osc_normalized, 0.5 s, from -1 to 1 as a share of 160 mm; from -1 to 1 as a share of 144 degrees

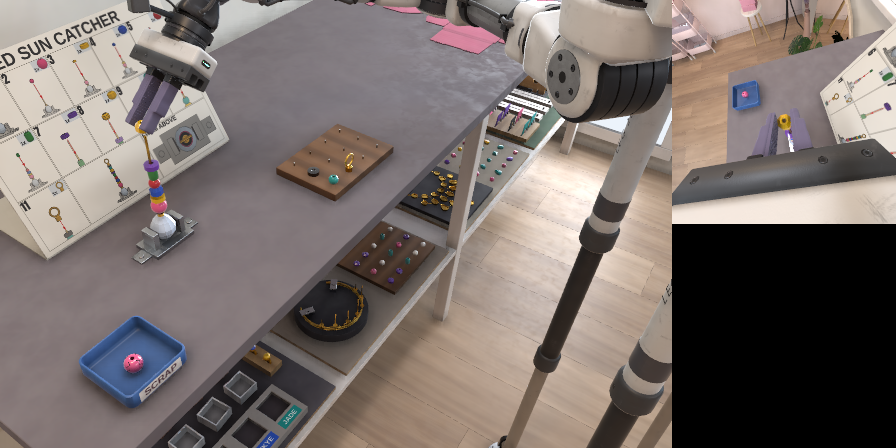R 824 -3 225, 33 67 -67, 89 -45 -1, 18. Camera 448 711 696, 10 -75 -65, -99 -16 3

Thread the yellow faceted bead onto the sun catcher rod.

[-0.004, -0.009, -0.032, 0.000, 0.000, 0.000, 1.00]
